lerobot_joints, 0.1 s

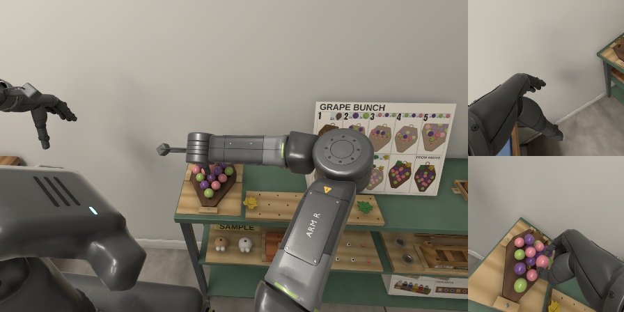R joints 119 27 -110 109 64 -68 88, 523 -52 126, 9 0 -100, 100 5 9, 15, tips 15 26 124, 15 67 125, 7 44 66, -10 42 59, -21 41 54. L joints -10 122 37 106 104 -66 36, 466 334 290, 0 0 -100, -100 0 0, 96, tips 15 12 123, 21 -106 124, 4 -106 125, -13 -107 122, -28 -104 102. Torso joints 239. Base. Camera -26 -205 714, 71 10 -70, 11 -99 -2
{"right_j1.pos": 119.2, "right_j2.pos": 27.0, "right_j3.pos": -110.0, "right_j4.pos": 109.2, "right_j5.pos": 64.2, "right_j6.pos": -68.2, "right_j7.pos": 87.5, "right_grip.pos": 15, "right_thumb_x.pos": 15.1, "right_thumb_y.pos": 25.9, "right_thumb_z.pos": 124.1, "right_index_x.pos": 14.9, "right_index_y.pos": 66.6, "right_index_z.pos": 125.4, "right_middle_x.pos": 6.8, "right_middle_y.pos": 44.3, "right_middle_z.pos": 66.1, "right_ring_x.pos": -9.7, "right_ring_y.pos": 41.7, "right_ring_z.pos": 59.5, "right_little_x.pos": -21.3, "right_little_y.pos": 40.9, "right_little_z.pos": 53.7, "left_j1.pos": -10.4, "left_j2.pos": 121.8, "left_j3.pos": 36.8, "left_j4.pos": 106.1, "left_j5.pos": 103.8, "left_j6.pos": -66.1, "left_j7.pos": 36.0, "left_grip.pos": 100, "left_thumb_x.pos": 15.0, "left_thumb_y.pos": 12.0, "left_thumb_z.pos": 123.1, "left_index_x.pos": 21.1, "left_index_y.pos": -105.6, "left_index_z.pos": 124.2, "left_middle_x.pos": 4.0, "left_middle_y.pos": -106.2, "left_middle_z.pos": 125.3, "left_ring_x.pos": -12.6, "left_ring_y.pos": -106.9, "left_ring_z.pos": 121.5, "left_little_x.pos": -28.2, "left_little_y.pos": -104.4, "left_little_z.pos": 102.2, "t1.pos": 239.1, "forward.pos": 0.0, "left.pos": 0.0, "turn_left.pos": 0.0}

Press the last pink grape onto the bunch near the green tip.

{"right_j1.pos": 118.6, "right_j2.pos": 26.6, "right_j3.pos": -109.9, "right_j4.pos": 109.1, "right_j5.pos": 63.5, "right_j6.pos": -68.2, "right_j7.pos": 88.1, "right_grip.pos": 0, "right_thumb_x.pos": 15.3, "right_thumb_y.pos": 31.3, "right_thumb_z.pos": 123.1, "right_index_x.pos": 15.3, "right_index_y.pos": 61.3, "right_index_z.pos": 124.5, "right_middle_x.pos": 6.8, "right_middle_y.pos": 44.4, "right_middle_z.pos": 66.1, "right_ring_x.pos": -9.9, "right_ring_y.pos": 41.2, "right_ring_z.pos": 60.0, "right_little_x.pos": -21.0, "right_little_y.pos": 40.6, "right_little_z.pos": 54.0, "left_j1.pos": -10.5, "left_j2.pos": 121.8, "left_j3.pos": 36.7, "left_j4.pos": 106.3, "left_j5.pos": 103.7, "left_j6.pos": -66.0, "left_j7.pos": 36.2, "left_grip.pos": 100, "left_thumb_x.pos": 15.0, "left_thumb_y.pos": 12.0, "left_thumb_z.pos": 123.1, "left_index_x.pos": 21.1, "left_index_y.pos": -105.6, "left_index_z.pos": 124.2, "left_middle_x.pos": 4.0, "left_middle_y.pos": -106.2, "left_middle_z.pos": 125.3, "left_ring_x.pos": -12.6, "left_ring_y.pos": -106.9, "left_ring_z.pos": 121.5, "left_little_x.pos": -28.2, "left_little_y.pos": -104.3, "left_little_z.pos": 102.2, "t1.pos": 239.8, "forward.pos": 0.1, "left.pos": 0.0, "turn_left.pos": 0.0}
